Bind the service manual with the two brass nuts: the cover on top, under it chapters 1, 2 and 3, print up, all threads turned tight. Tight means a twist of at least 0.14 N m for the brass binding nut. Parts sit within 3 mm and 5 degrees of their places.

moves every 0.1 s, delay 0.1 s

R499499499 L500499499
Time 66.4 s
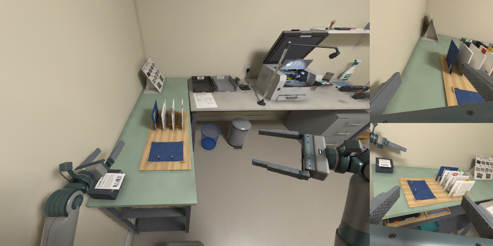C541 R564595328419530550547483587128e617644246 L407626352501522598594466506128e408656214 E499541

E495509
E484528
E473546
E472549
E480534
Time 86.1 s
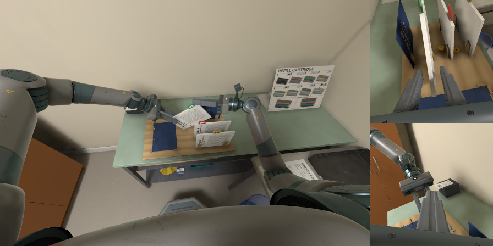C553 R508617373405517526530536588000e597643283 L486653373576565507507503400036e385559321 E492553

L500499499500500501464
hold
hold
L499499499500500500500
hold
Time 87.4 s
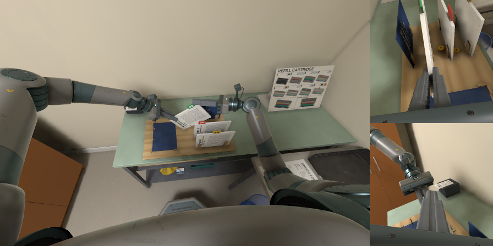C553 R509617373405517526530536588000e598643283 L486653373576565507506503400008e385558321 E492553

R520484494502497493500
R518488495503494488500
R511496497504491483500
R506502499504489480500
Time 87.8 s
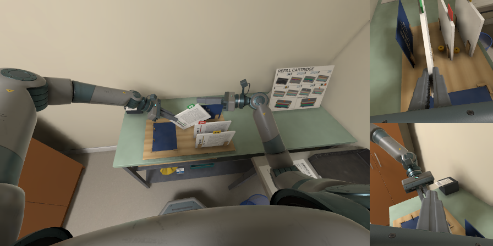C553 R514613371406524522529532590000e605637288 L486653373575565507507503400008e385558321 E492553

R503505500505489478500
R503506500505489478500
R502506500505489478500
R503506501505489478500
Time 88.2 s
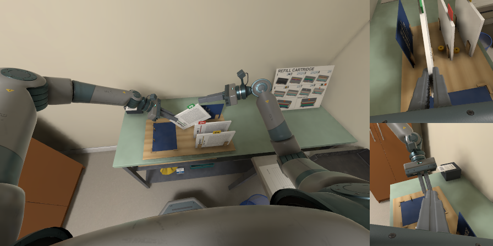C553 R516615371412546513524520595000e610626300 L486653373575565507506503400008e385558321 E492553

R503506501505489478500
R504506501505489478500e494472535
R504506501505489478500
R504505502505489478500
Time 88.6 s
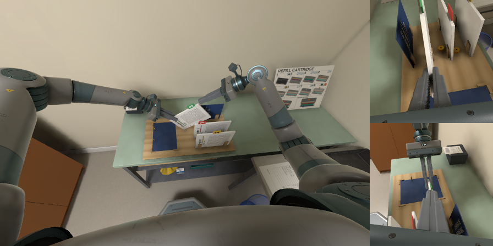C553 R517617372425566505515509598000e609617311 L486653373575565507506503400008e385558321 E492553

R504505502505489478500
R505505502505489478500
R505504502505489478500e491467531
R505503502505490479500e497462528
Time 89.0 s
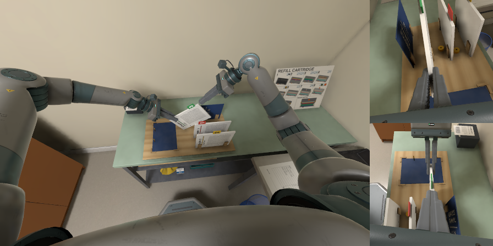C553 R518619373443582501504501600000e606608321 L486653373575565507506503400008e385558321 E492553

R505502502504492483500e501462524
R504502501503494488500e503470516
hold
hold
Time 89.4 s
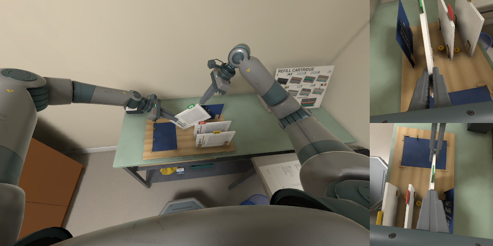C553 R520621374459591500495497600000e607599327 L486653373576565507506503400008e385559321 E492553

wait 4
R499499498
hold
hold
R499499498500500500526
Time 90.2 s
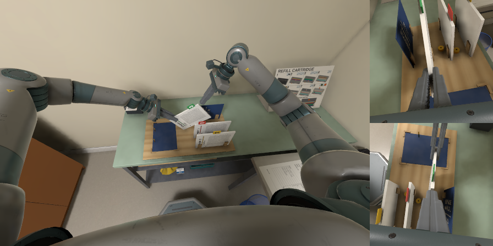C553 R520621374460592500494497600000e607597328 L486653373575565507506503400008e385559321 E492553

hold
hold
hold
R498501499
R497505499
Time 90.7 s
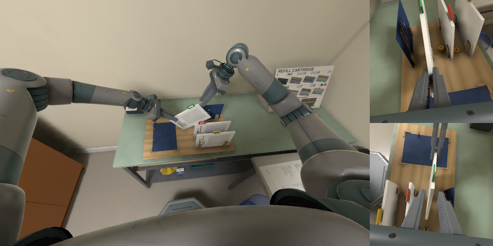C553 R520621374460592500494497600026e607597328 L486653373575565507506503400008e385559321 E492553

R494511499
R492517499
R490520499
R490522499
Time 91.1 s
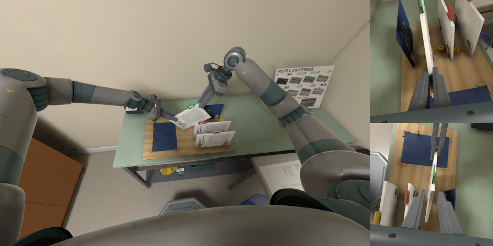C553 R517626374460592500494497600026e606600327 L486653373575565507506503400008e385559321 E492553

R490519499
R492516499
R494511499
R497506499
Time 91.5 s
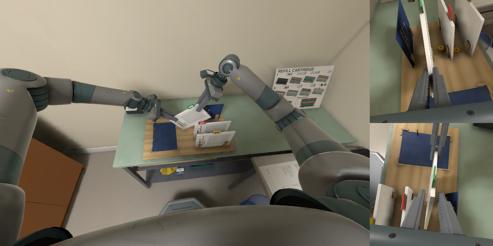C553 R515632374460592500494497600026e605602326 L486653373575565507506503400008e385559321 E492553

hold
hold
hold
R500499499500500500474
hold
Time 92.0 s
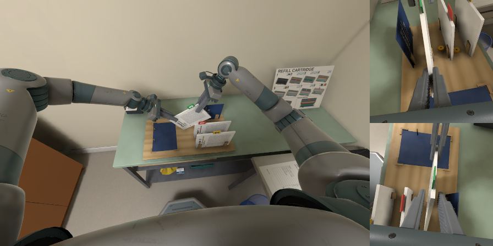C553 R515633374460592500494497600026e604603326 L486653373575565507506503400008e385559321 E492553

hold
L499499499
hold
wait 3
L499500499500500500540
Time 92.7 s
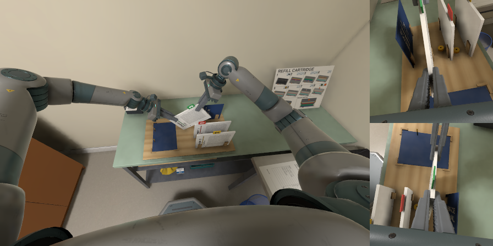C553 R515633374460592500494497600008e604603326 L486653373575565507506503400008e385558321 E492553

L499500499500500500540
L500499498500500500540
L500498498500500500540
L500498498500500500540
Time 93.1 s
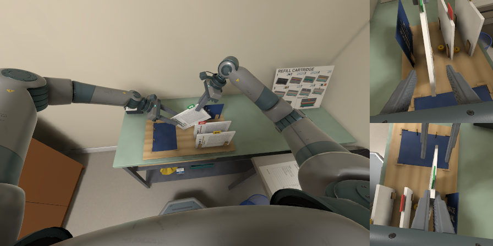C553 R515633374460592500494497600008e604603326 L486653373575565507506503400088e385558321 E492553

L500499499500500500540
hold
hold
L495495498
L486487497
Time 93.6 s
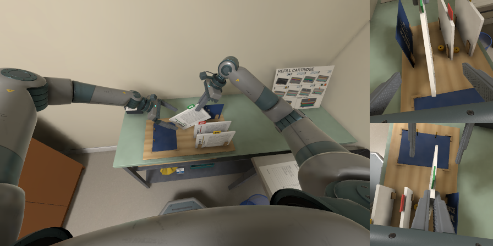C553 R515633374460592500494497600008e604603326 L486654373575565507506503400128e385558321 E492553

L473478495501499500500
L461472492501498499500
R499494498 L451474486500495498500
R499486498 L445483479500492497500
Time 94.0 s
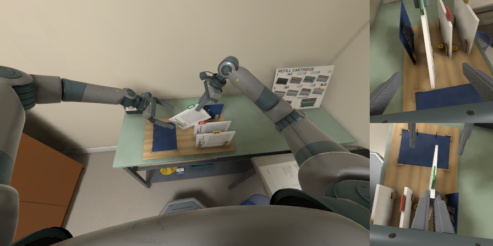C553 R515633374460592500494497600008e604603326 L479648372575565508507504400128e379554317 E492553

R493474497499502502500 L442492472500489497500
R483464494497506505500 L440498469501487496500
R472459491495510510500 L440499467500486496500
R464460488493513513500 L440500467500486496500
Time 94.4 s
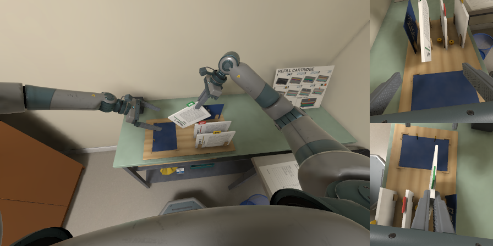C553 R512625373458591500497499600008e602600329 L458644363576562519521504402128e357553297 E492553

R461463487492515515500 L440501467500486496500
R460467487491516516500 L440501467501486496500e459510433
R462471487491516516500 L440501467501486496500
R465476487491516516500e484520495 L440500468501486496500
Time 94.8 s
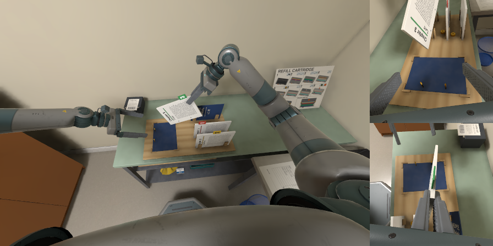C553 R499613369443583501514509599008e597603330 L438645353575559532537503407128e342555275 E492553

R469483486491516516500 L440501467500486496500
R473490487491516516500 L440501467500486495500
R477497487491516516500 L445500470500487496500
R481503487492516516500 L455500475501489497500
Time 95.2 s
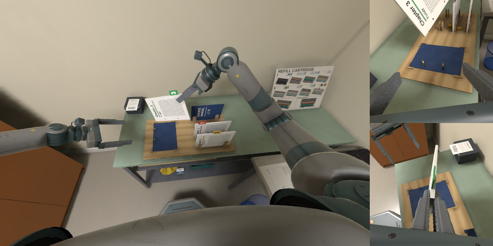C553 R489608366432573504528521594008e595609328 L420645343572555542550501413128e335558256 E492553

R483508487492516516500 L470499483501492498500
R485510488491516516500 L484499490500496499500
R486511488491516516500
R486511488491516516500 L499499499
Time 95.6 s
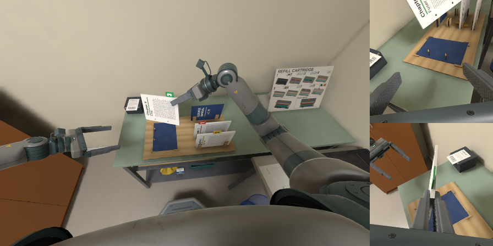C553 R483610363421560511540536585008e594621319 L408645337569553550559500419128e333560241 E492553

R486511487491515516500
R487511487492515516500
R487511488492516516500
R487511488491516516500
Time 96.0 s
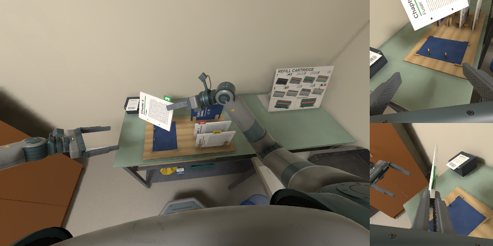C553 R477615358414546522547553570008e590637301 L407646337569553550559500419128e332560240 E492553

R488511488491516516500
R488511488491515516500
R488511489492516516500
R488510489492516516500
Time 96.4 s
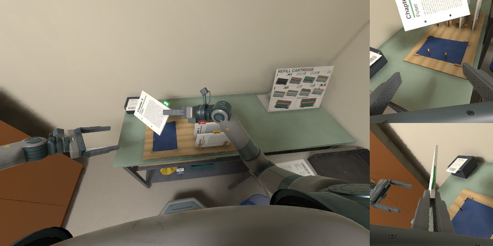C553 R473619355412535533548567557008e585646288 L407646337569553550559500419128e333560240 E492553

R489511488492516516500
R490512488491516516500
R492515489491516516500
R494518489491516516500
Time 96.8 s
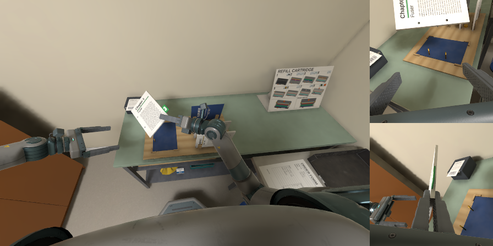C553 R469623352415522548543581539008e569657261 L407646337569553550559500419128e333560241 E492553

R499524490492516516500
R504530490492516516500
R509537491492516516500
R513543491491516516500
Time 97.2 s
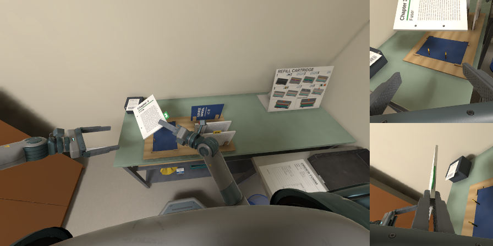C553 R468632349423512562533591523008e559658237 L407646337569553550559500419128e333560241 E492553

R516548492491516515500e483492442
R520552492491516515500e490491450
R520554493492515514500
R519556494493513513500
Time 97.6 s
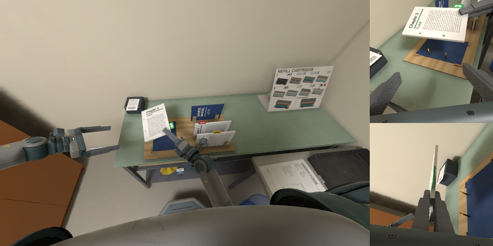C553 R473648347434507574519598508008e556655219 L407645337569553550559500419128e333560241 E492553

R515551495495510510500
R511542497
R506528498
hold
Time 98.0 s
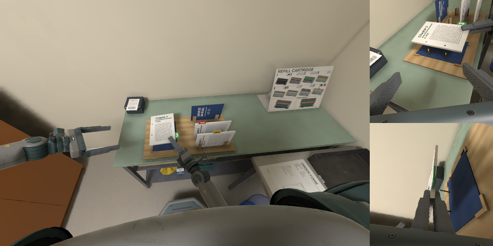C553 R477663345441504581510600502008e561655218 L407645338569553550559500419128e333560241 E492553

R501504499500500500500
hold
hold
hold
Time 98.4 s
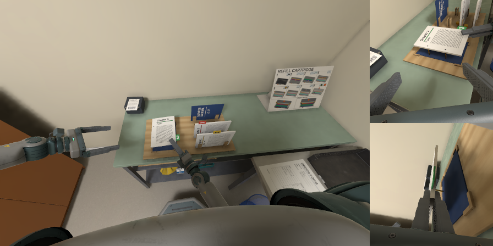C553 R478667345442505581510600500008e563655219 L407645337569553550559500419128e333560241 E492553

R501498500501500501500
hold
L502499499
L503499499
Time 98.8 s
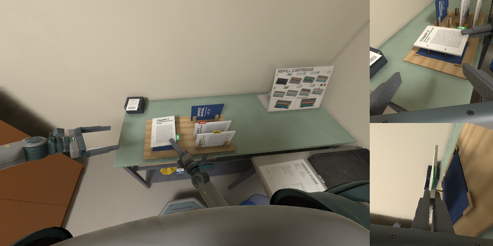C553 R478667345442505581509600501008e563655219 L407645337569553550559500419128e333560241 E492553

hold
hold
L502498500
hold
hold
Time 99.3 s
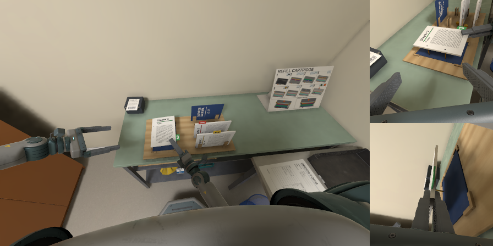C553 R478667345442505581509600501008e563655219 L408645337569553550559500419128e333560241 E492553

R501499499
R501500499501500501500
R502503499501500502500
R502504499
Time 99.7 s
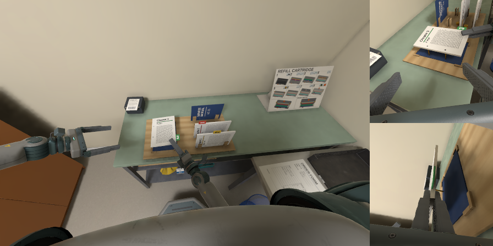C553 R478667345442504581509600501008e564655220 L408645338569553550559500419128e333560242 E492553

R502506499500499502500 L501499499
R502506499
R502506499
R501505499
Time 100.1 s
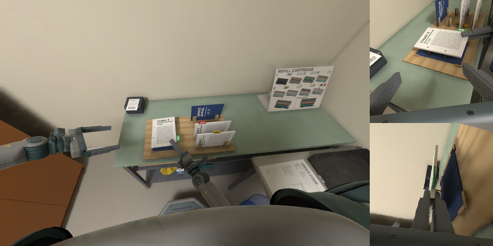C553 R478670345441504581508600501008e568656223 L408645338569553550559500419128e333560242 E492553

R500505499
R500505499501500500500
R501506500
R501506499501500499500
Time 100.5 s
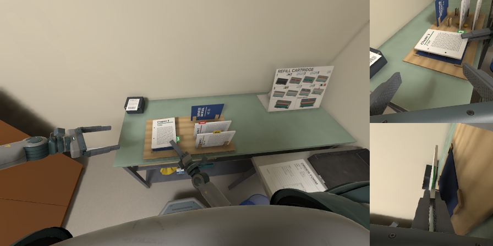C553 R478672345441504581508600501008e569656224 L408645338569553550559500419128e333560242 E492553

R501507499
R501506499
R501505499501500499500
R501504499
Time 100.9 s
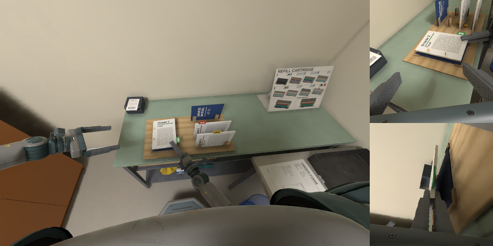C553 R478675345441504581509600501008e571656226 L408645338569553550559500419128e333560242 E492553

R501503499
hold
hold
hold
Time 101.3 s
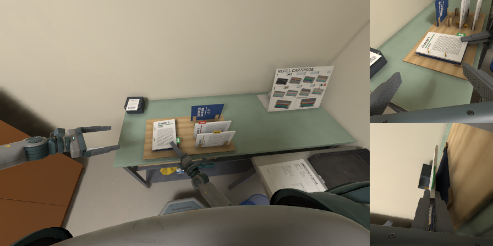C553 R478676345441505581510599501008e571656226 L408645338569553550559500419128e333560242 E492553

hold
hold
R501498500
R502497500
hold
R502498500
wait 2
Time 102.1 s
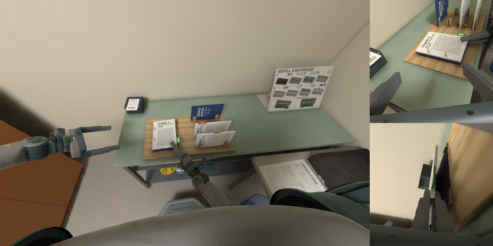C553 R478676345441505581510600501008e571656226 L408645338569553550559500419128e333560242 E492553

R501499499500500500510
R501498499500500500507
R501498499
hold
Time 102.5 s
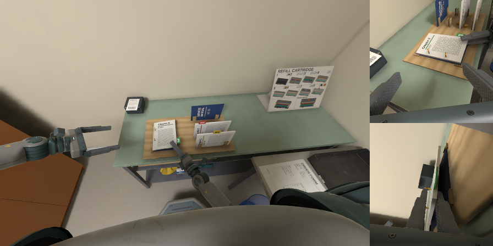C553 R478676345441505581510599501014e571656226 L408645338569553550559500419128e333560242 E492553

R503499497
R506499492
R511498486
R515498480
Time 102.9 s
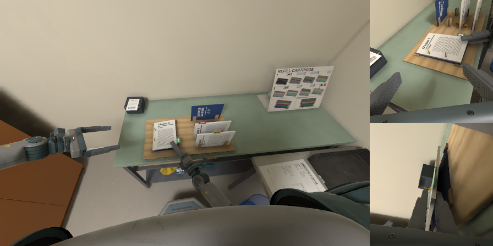C553 R479676345441505581510599501015e572656226 L408645338569553550559500419128e333560241 E492553

R517493477501500500500
R515484477503498499500
R510470480506494497500
R502451487511490495500
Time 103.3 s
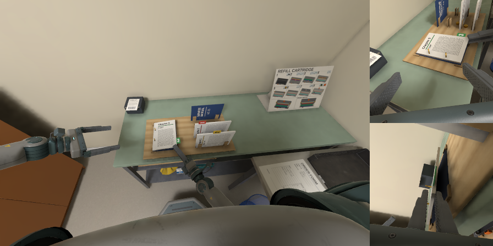C553 R484674338441505581511599502015e578654220 L408645338569553550559500419128e333560242 E492553

R496438493514487493500
R492430497516485492500e525499525
R493429498516484492500e528499533
R496431498516484491500e534497542
